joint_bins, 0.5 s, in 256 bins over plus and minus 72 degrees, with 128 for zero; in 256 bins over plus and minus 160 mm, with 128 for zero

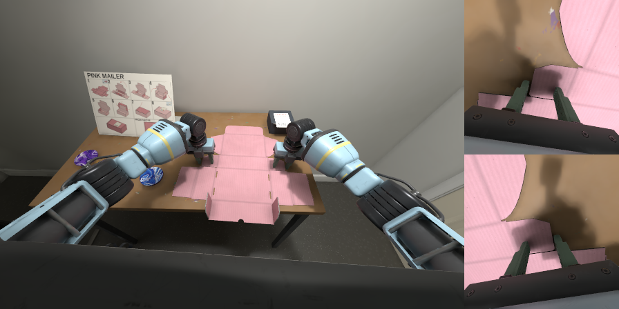R joints 74 19 -55 59 56 -87 30, 592 -184 795, 0 9 -100, -1 -100 -9, 46. L joints 78 16 -62 56 60 -84 33, 596 152 795, -1 -9 -100, 0 -100 9, 46. Torso joints 460. Base. Camera 155 5 1372, 65 4 -76, 6 -100 0

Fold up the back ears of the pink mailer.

132 126 125 132 124 120 135 106 132 126 125 132 123 120 135 106 129 128 128 128
